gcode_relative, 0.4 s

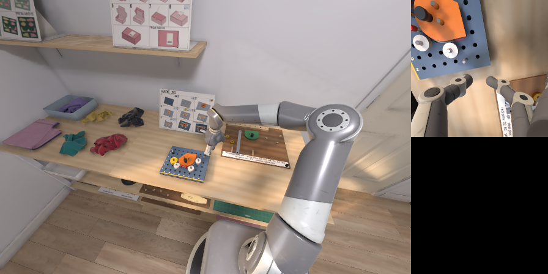R 535 250 94, 2 8 -100, 97 -26 0, 26, tips 0 -26 176, 30 124 157, 0 23 178, -30 125 157. Base. Camera 18 174 759, 67 15 -72, 21 -98 0

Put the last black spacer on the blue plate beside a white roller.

G91 G1 X9.1 Y-97.9 Z-1.7 A0.0 B0.0 C0.0 S25.7
